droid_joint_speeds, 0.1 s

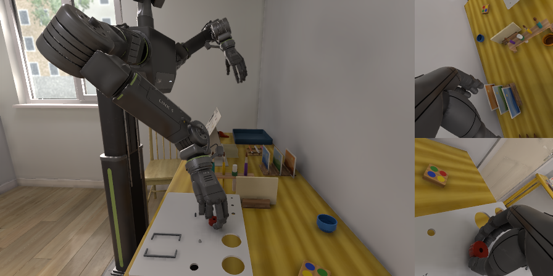R joints 69 75 -116 108 23 -61 121, 409 -439 103, 0 1 -100, 62 -79 -1, 20, tips 12 22 104, 20 54 105, 6 55 105, -8 34 50, -18 33 45. L joints 132 37 -112 128 -84 69 -155, 403 102 440, 6 47 -88, -56 74 36, 81, tips 13 10 103, 18 -89 104, 3 -90 105, -11 -90 102, -24 -88 86. Torso joints 848. Base. Camera 472 -848 406, -19 95 -25, 98 19 0

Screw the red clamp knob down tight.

[0.21, -0.52, 0.01, -0.57, 1.36, -0.75, 1.28, 0.94, 0.000, 0.000, 0.000, 0.000, 0.000, 0.000, 0.000, 0.000, 0.000, 0.001, 0.009, -0.012, 0.000, 0.000, 0.000, 0.00, 0.00, 0.00, 0.00, 0.00, 0.00, 0.00, 0.00, 0.000, 0.000, 0.000, 0.000, 0.000, 0.000, 0.000, 0.000, 0.000, 0.000, 0.000, 0.000, 0.000, 0.000, 0.000, -0.001, 0.000, 0.000, 0.00]
